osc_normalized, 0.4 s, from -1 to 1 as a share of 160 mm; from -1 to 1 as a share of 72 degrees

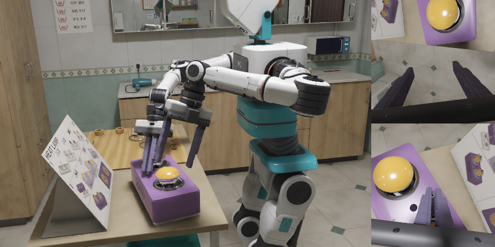R 527 213 123, 24 50 -83, 90 -43 0, 7. L 447 392 222, 33 13 -94, -92 -18 -35, 85. Base. Camera 519 1317 625, -11 -95 -30, -99 13 -4

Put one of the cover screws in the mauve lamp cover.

[0.000, -0.001, -0.034, 0.000, 0.000, 0.000, 1.00, 0.000, 0.000, 0.000, 0.000, 0.000, 0.000, -0.32, 0.000, 0.000, 0.000]
